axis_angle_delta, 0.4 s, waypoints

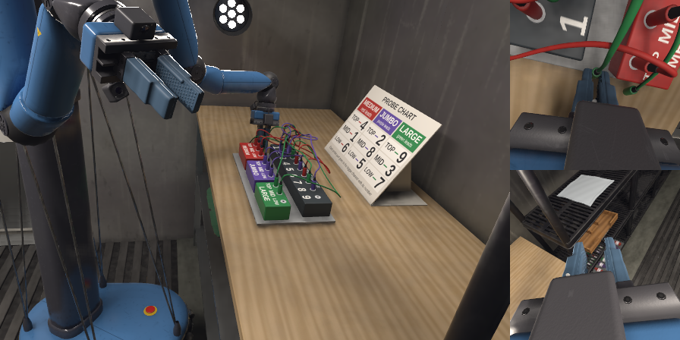R 523 -353 454, 89 -28 -37, -30 -95 0, 27. L 311 517 40, 12 -27 -95, -78 -63 8, 10. Base. Camera 752 -704 581, -32 84 -44, 91 39 10

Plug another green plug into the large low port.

right position: 0.0 0.0 0.0
left position: 0.0 0.1 1.3; rotation: -0.77 -0.64 0.08 0.2; gripper: 0.0
base: 0.0 0.0 0.0
